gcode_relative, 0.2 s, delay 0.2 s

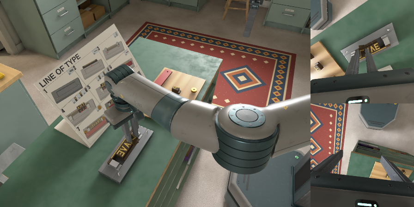R 425 -174 1095, 0 0 -100, 0 100 0, 128. L 710 403 935, -1 -1 -100, 46 89 -1, 19. Camera 450 789 1604, 27 -62 -74, -93 -37 -3

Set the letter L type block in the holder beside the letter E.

T1 G91 G1 X0.1 Y0.3 Z0.0
T2 G91 G1 X4.4 Y12.2 Z-10.0 A0.0 B0.0 C2.9 S0.2
